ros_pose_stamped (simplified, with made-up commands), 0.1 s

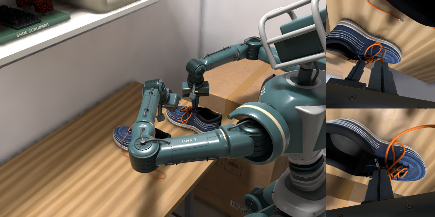R 458 -7 123, 11 -16 -98, 70 71 -3, 2. L 464 133 172, 16 -58 -80, 92 38 -10, 2. Base. Camera -278 889 919, 59 -56 -57, -70 -71 -3
right_pose: {position: {x: 0.4585, y: -0.0075, z: 0.1226}, orientation: {x: 0.374, y: 0.922, z: -0.051, w: 0.082}}
right_gripper: {position: 0.0022}
left_pose: {position: {x: 0.4638, y: 0.1332, z: 0.1719}, orientation: {x: 0.513, y: 0.798, z: -0.213, w: 0.235}}
left_gripper: {position: 0.0021}
base: {forward: 0.0000, left: 0.0000, turn_left: 0.000}

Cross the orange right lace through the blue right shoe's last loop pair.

right_pose: {position: {x: 0.4555, y: -0.0070, z: 0.1209}, orientation: {x: 0.416, y: 0.895, z: -0.080, w: 0.144}}
right_gripper: {position: 0.0000}
left_pose: {position: {x: 0.4635, y: 0.1332, z: 0.1717}, orientation: {x: 0.513, y: 0.798, z: -0.213, w: 0.235}}
left_gripper: {position: 0.0004}
base: {forward: 0.0001, left: 0.0000, turn_left: 0.000}
